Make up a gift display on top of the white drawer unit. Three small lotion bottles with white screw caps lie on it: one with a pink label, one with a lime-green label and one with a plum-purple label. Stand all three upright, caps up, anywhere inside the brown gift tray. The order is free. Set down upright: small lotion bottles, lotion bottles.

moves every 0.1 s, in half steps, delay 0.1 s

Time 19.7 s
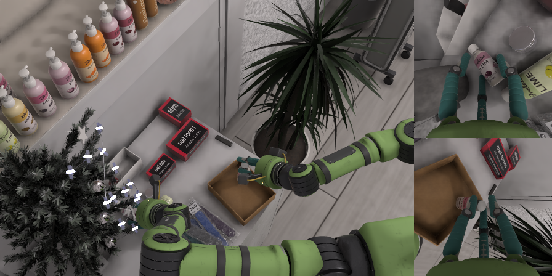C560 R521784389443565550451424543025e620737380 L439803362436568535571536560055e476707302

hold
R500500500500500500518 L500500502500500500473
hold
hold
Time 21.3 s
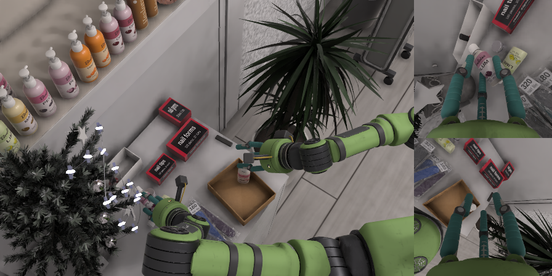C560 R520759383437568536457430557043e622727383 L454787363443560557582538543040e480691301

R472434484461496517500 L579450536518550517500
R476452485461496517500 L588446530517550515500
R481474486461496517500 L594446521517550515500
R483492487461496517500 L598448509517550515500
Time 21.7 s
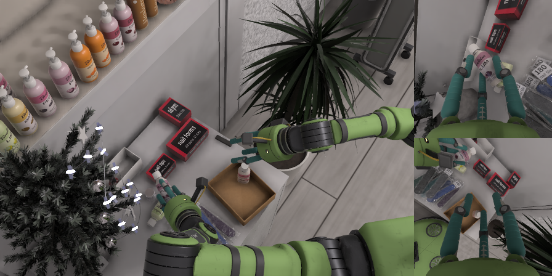C560 R515747380429568518461441571043e622725383 L468779369458548577588543522040e481689298

R485510489461496517500 L599450495518550517500
R488520490463496516500 L599454483518550517500
R490526490463496516500 L595458473518550517500
R492528491463496516500 L587462469517550515500
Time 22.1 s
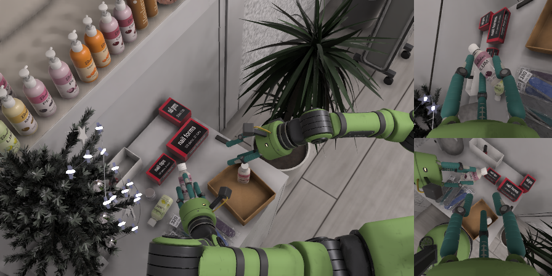C560 R513748379424565504464452580043e623730383 L481772368474538588587549505040e483685296

R494528491461496517500 L579468467517550515500
R494528493463496516500 L570472466516550515500
R494526493467498515500 L561478468515544513500
R497524497472498512500 L551482471513538512500
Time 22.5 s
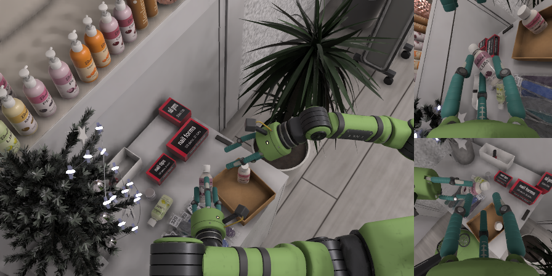C560 R511752377418556489466468588043e625739382 L495766363498528596581557485040e484683295

R497516497481498508500 L534488478
R500508498489500504500 L520492488505514505500
hold
hold
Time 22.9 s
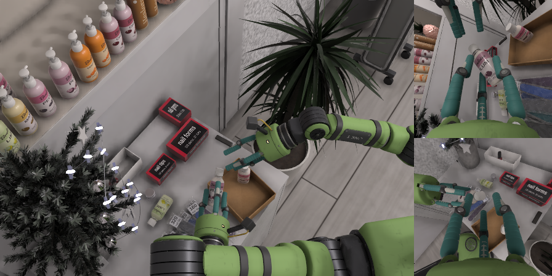C560 R511755377416551482466476591043e626745380 L501764360510523597576561477040e485682295

hold
hold
R481514496
R464524493
R455532489
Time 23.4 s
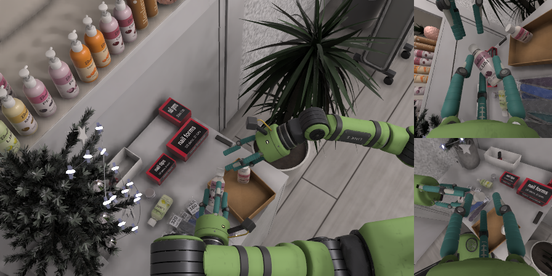C560 R510756377416551483467476591043e626745380 L501764360511523597575561477040e485682295

R458528493
R470520494
R483512498498500502471
R491504498 L500498500
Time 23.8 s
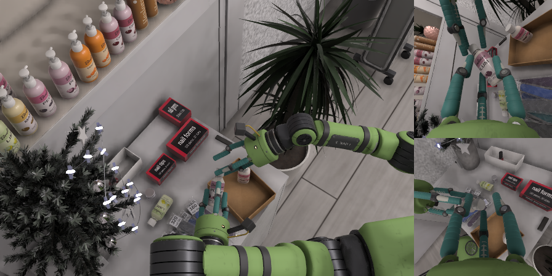C560 R504759375416551482467477591043e620745377 L501764360511523597575561477040e485682295

R496498499 L500496500
R498496500500500500500
R500496500
hold
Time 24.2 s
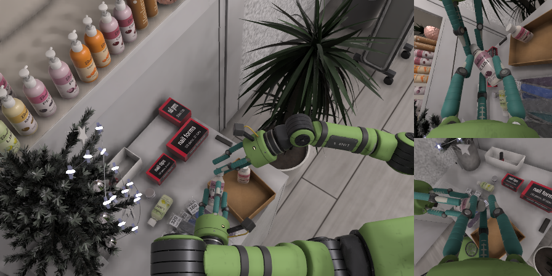C560 R503760375416550482466477591024e619746376 L501764360510523597575561477040e485682295

hold
hold
L500500500500500500515
hold
hold
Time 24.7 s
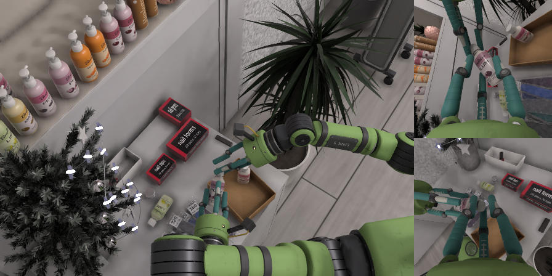C560 R503760375416551482466477591024e619745376 L501764360511523597576561477044e485682295

hold
L500500498
L499500488
R500500500502500500500 L497500476498500500500
R502500498508498500500 L490506461491500504500
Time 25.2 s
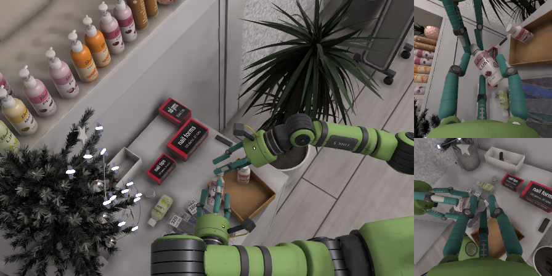C560 R503760375416551482467477591024e619745376 L501764360511523597576561477056e485682295

R505502495516496499500 L480512453481502508500
R509502494526492498500 L472524455470502513500e524458527
R511500494534490497500 L468534464461502517500
R513498493540488497500 L461548480455502520500
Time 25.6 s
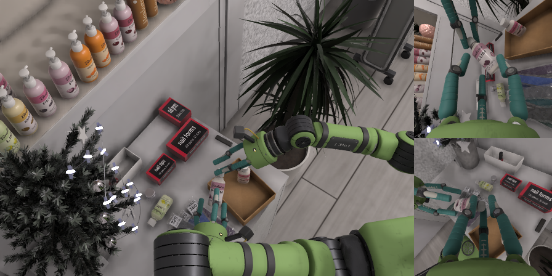C560 R504760375416552484465471589024e620745377 L498765353510531595573562472056e487678296

R513498493542486497500 L458556493453502520500
R514500491542486497500 L451566502451502521500
R514504491542486497500 L444574508451502521500
R516508490542488497500 L438578515452502523500e503502551
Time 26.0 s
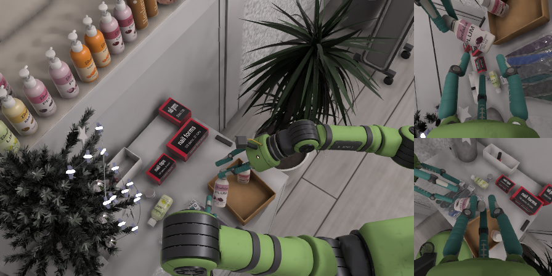C560 R505760374418556490460455580024e621742379 L493772351507550586567561458056e490673302

R518514490542488497500 L435578520452502523500e500508557
R518518490542488497500 L435570528452502523500
R518522490542488497500 L434560535449502521500e504508554
R519526492542486497500 L437546542449502521500e506504548
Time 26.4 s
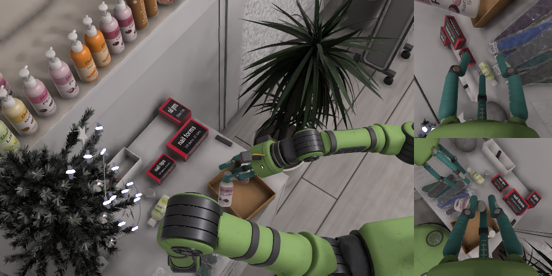C560 R508761372419559498453437562024e623740381 L482785354500573568559555441056e490674310

R518528490542486497500 L441532548451500521500e510500547
R517530492542486497500 L447516550452502523500e519496557
R515528493544488497500 L456506551452502523500
R513526495544488497500 L463498547451502521500
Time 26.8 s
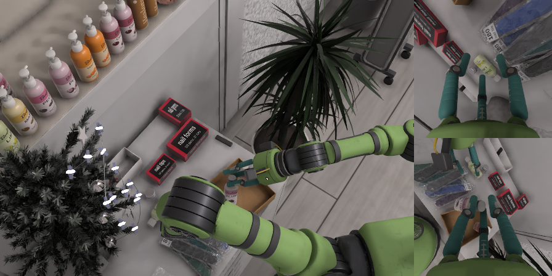C560 R511766370420559506448426543024e625739382 L473792361492588547553543427056e491675318

R511522496542488497500 L470494543451502521500
R509520496538488498500 L474492538457500519500e511510541
R507518496532490497500 L476490532465500516500e502514528
R505514497 L484492522476500511500e495514513
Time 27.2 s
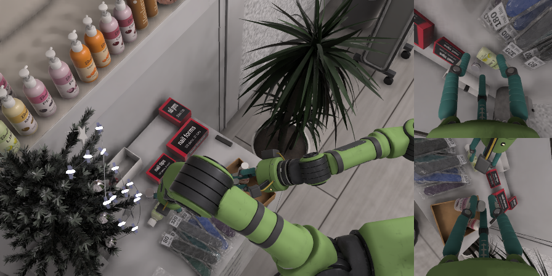C560 R513769370420558515445419521024e625739382 L468791368482596523547529417056e495675327

hold
hold
hold
hold
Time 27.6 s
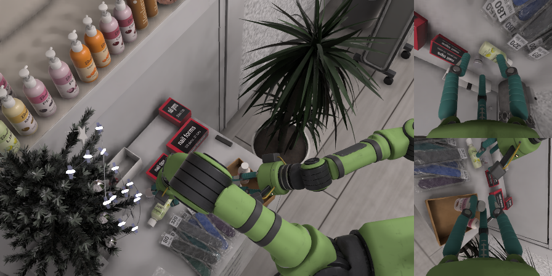C560 R513771370420558518444418513024e625739382 L466790371477597513546522414056e494676328

hold
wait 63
R500518500 L496520501495498503500e498516519
R500538500 L492542502491498506500e495534536
R500556500 L490562502487496507500e491550545
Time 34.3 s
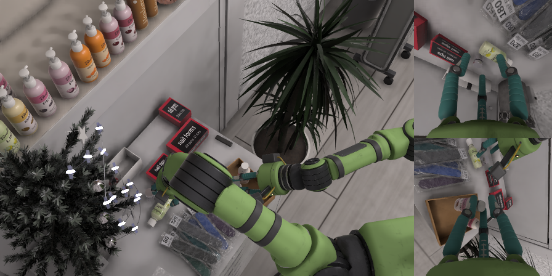C560 R513771369420557518444418513024e625739382 L466791371477597512546522414056e494677329

R500562502500500498500 L488568503487496507500e489558543
R502558500 L492560502e486554530
R502546500 L496548499495498503500e485544516
R502532498 L498532500498500502500e484532503
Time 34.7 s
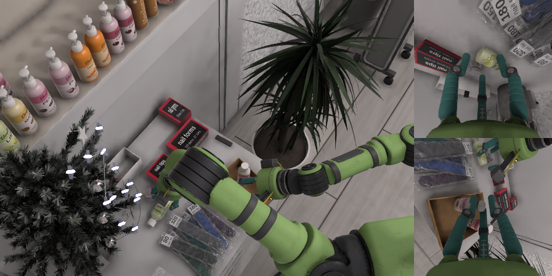C560 R513779370420558518444418513024e626744380 L464799371474596506547518414056e492685335

R500520500 L498520500e485522495
L498512500e486516491
R500506500 Le487512486
hold
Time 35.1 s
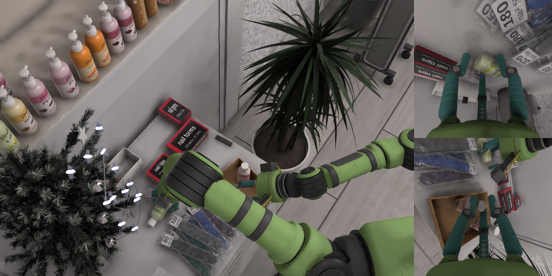C560 R514784369421558518443419513024e626746379 L464804371473596504547517414056e490689335

hold
hold
R500502500500500498518 L500500502500500500473
hold
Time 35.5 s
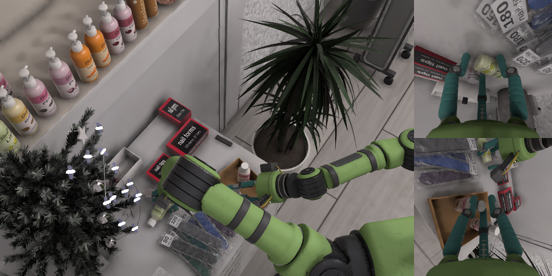C560 R514785369420558518443419513024e626747379 L464805371472596505547518414056e489690334

hold
L500500500
L500498500
R506492499 L504490499
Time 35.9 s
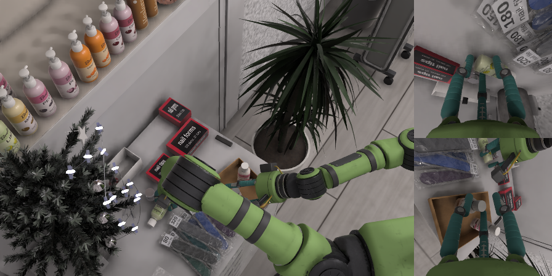C560 R514785369421559518443419513043e626746379 L464805371472596504547518414041e489690334

R514482497 L508478498
R525466495496504501500 L520458498495494495500
R533454491492508502500 L535444499490488490500
R534450488488514501500 L547438500482480483500
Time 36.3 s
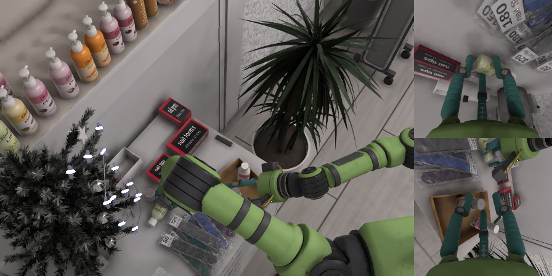C560 R515783369421559518443419513043e627746380 L465802371473596504548517414041e489688333

R532454489484518499500 L557440500476474476500
R528460488482522500500 L562448501472472473500
R524466489480522500500 L568454502471470471500
R521468485478522501500 L577458504471470471500
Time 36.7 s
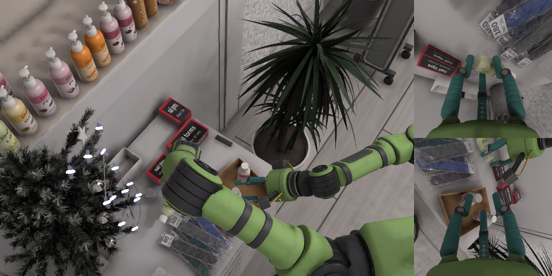C560 R520775367422560520445420524043e629744382 L472793371483598491559503419041e490685330

R519468486478522501500 L583456505471470471500
R521466483477524499500 L592454507471470471500
R522462481480524500500 L598450509471468471500
R524460478479524498500 L605450510471468471500
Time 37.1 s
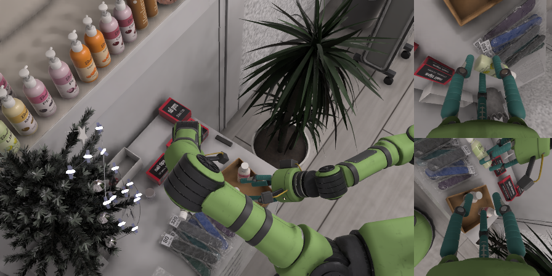C560 R524770365425562522449424540043e629745382 L484786371500597475570482431041e491685333

R524458478480522500500 L605450510471468471500e508514529
R524458476480522500500 L603452511471470471500e506518527
R522458477480522500500 L598458509471470471500
R521460475480522500500 L590464509471470471500
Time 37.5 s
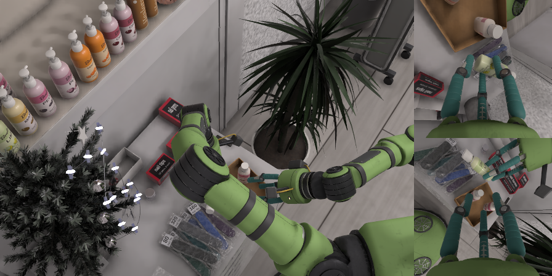C560 R527765362427564524454429552043e628745381 L498780373517592464576464445041e493686338

R520462477479522498500 L584468510469468472500
R518466480477524499500 L574474511469468472500
R516468480478524501500 L566478510471468471500
R515474483478524501500e481484496 L555484507471468471500
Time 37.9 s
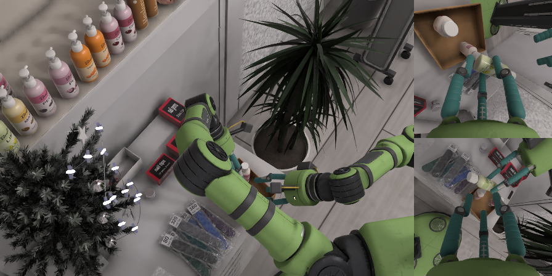C560 R531758358431568525462436567043e625744380 L514773374539579454576444468041e494690343

R511476483480522500500e484470503 L548486506473470471500
R509478486484520499500e488462509 L540488506474472475500
R510482488485516499500e489466506 L534490505479478478500
R506486490 L523494503485484487500
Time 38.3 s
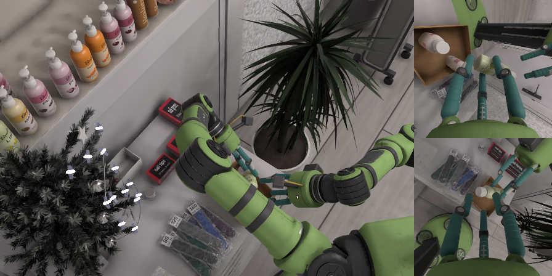C560 R532754356433570525471444578043e622741380 L522771376558565451570430489041e494695346

R505492495494506499500
hold
hold
R500500500500500500500
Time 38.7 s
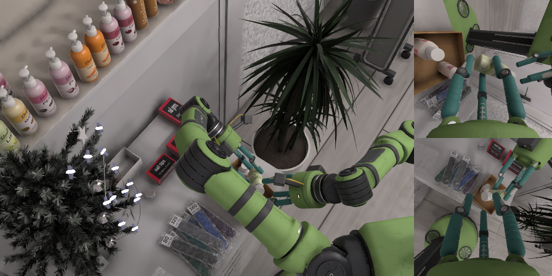C560 R533752355435571525474448581043e621738380 L525770376565558451566425499041e494697347

hold
R496504501
R487516507498498502500
R474530512
R469538517497498505500
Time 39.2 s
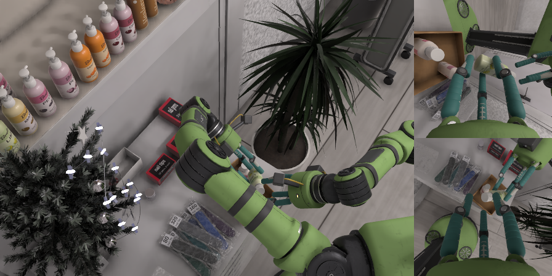C560 R533753355434571525474448581043e621738380 L525770376565558451566425499041e494697347

R470536515
R480526511
R487514507
hold
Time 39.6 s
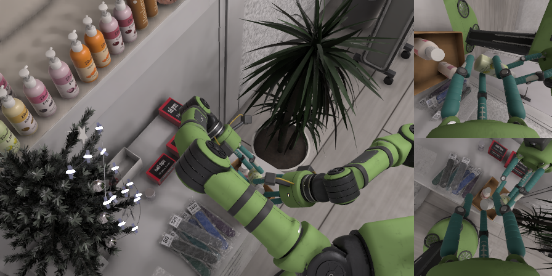C560 R528759357433571524475449582043e622741379 L525770376565558451566425499041e494697347

hold
hold
R500502500500500500471
hold
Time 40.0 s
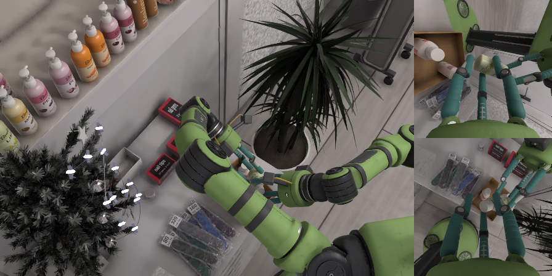C560 R528759357433570524475449582043e622742379 L525770376565558451566425499041e494697347

hold
R500500500
L500498500500500500515
hold
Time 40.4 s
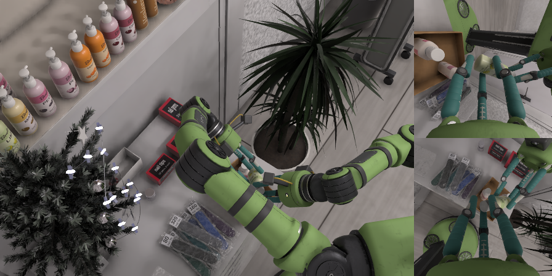C560 R528759357433570524475449582025e622742379 L525770376565558451566425499041e494697347

hold
L500500500
L498500500
L491494506
R500500500498500500500 L482484512
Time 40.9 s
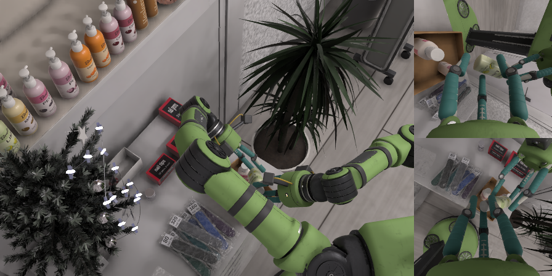C560 R528759357433571524475449582025e622742379 L525770376565558451566425499056e494697346

R497500503492502500500 L471474518
R495502507482504500500 L463466520
R493504514469506500500 L458460513
R489508517461508500500 L457456499
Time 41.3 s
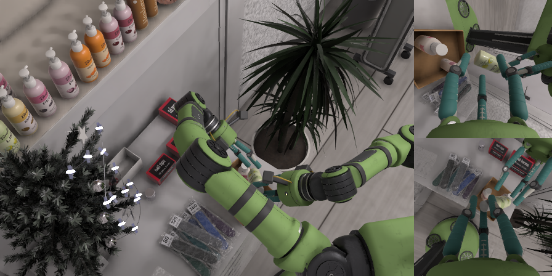C560 R527759358433571522475451584025e622742379 L521767378565559451567425499056e495697347

R488510521455510501500 L459456480
R487512525453512500500 L461456463
R486516532453512500500 L468460454
R485520536453512500500 L472466457
